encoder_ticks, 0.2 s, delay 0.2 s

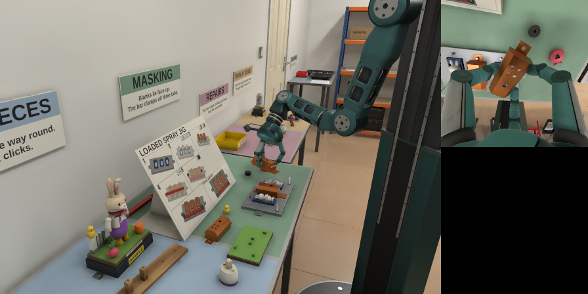R joints 68 7 94 42 -98 91, 286 -300 101, 5 -7 -100, -89 -46 -2, 53, tips 0 -39 152, 28 16 152, -28 16 152. Torso joints 811. Base. Camera 803 758 601, -28 -89 -36, -96 30 0
2817,2131,3121,2522,932,3084,53,0,-39,152,28,16,152,-28,16,152,811,0,0,2048

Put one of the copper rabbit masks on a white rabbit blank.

2785,2128,3077,2493,798,2922,38,0,-26,149,25,7,150,-25,7,150,811,0,0,2048
